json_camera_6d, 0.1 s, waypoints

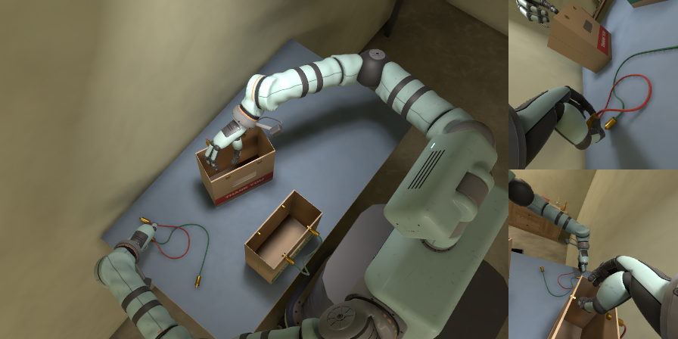R -71 -15 1198, -7 72 70, -91 25 -34, 32, tips 13 17 104, 18 61 105, 3 62 105. L -279 178 1298, -12 17 98, -45 87 -21, 1, tips 14 -29 90, 16 -48 91, 5 -37 54. Base. Camera 1310, 0 -39 -92
{"right": {"position": [-0.071, -0.015, 1.198], "rotation": [0.417, 0.654, -0.631, -0.906, 0.247, -0.343], "gripper": 0.032, "thumb": [0.013, 0.017, 0.104], "index": [0.018, 0.061, 0.105], "middle": [0.003, 0.062, 0.105]}, "left": {"position": [-0.279, 0.178, 1.298], "rotation": [0.883, 0.469, 0.028, -0.454, 0.866, -0.210], "gripper": 0.001, "thumb": [0.014, -0.029, 0.090], "index": [0.016, -0.048, 0.091], "middle": [0.005, -0.037, 0.054]}, "base": [0.000, 0.000, 0.000]}

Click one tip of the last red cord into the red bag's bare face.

{"right": {"position": [-0.073, -0.013, 1.198], "rotation": [0.414, 0.649, -0.638, -0.908, 0.248, -0.337], "gripper": 0.032, "thumb": [0.013, 0.017, 0.104], "index": [0.018, 0.061, 0.105], "middle": [0.003, 0.063, 0.105]}, "left": {"position": [-0.229, 0.157, 1.274], "rotation": [0.833, 0.553, -0.024, -0.553, 0.833, -0.024], "gripper": 0.001, "thumb": [0.017, -0.044, 0.082], "index": [0.018, -0.035, 0.082], "middle": [0.005, -0.037, 0.053]}, "base": [0.000, 0.000, 0.000]}
